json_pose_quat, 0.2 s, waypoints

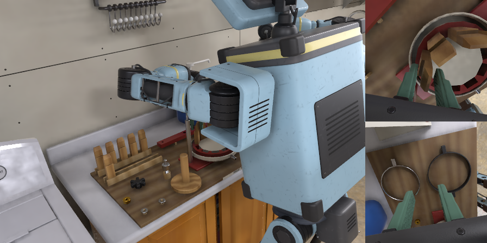R 397 -386 259, -1 1 -100, -100 -2 1, 38. L 411 32 133, 1 -1 -100, -81 -59 0, 27. Base. Camera -461 747 679, 73 -54 -42, -62 -78 -8
{"right": {"position": [0.397, -0.386, 0.259], "rotation": [0.000, 0.714, -0.701, -0.005], "gripper": 0.038}, "left": {"position": [0.411, 0.032, 0.133], "rotation": [0.003, 0.892, -0.453, 0.008], "gripper": 0.027}, "base": [0.000, 0.000, 0.000]}

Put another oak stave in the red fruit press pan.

{"left": {"rotation": [0.003, 0.892, -0.453, 0.009], "gripper": 0.030}}
